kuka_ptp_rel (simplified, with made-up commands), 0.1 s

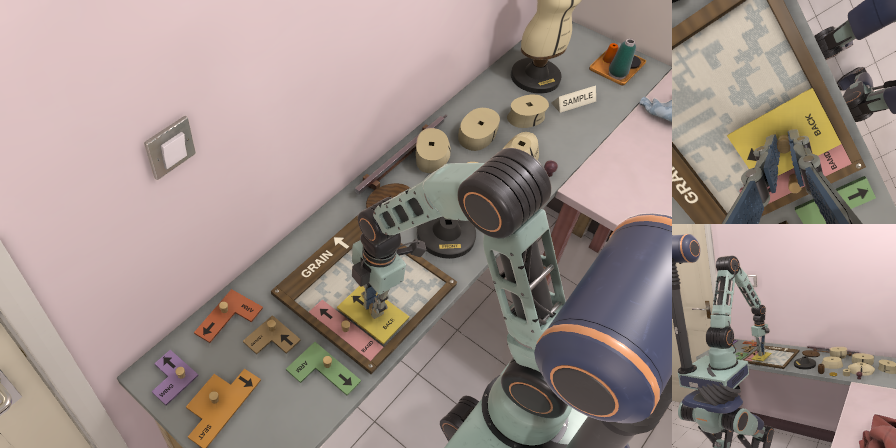R joints -6 18 -13 129 8 33 92, 392 -38 52, 1 0 -100, -96 27 -1, 15. Torso joints 280. Base. Camera -40 602 1284, 40 -48 -78, -76 -65 0

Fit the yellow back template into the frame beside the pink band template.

PTP_REL {A1 -0.43, A2 0.32, A3 -0.18, A4 0.00, A5 -0.37, A6 -0.34, A7 0.60}
GRIP(0.0)
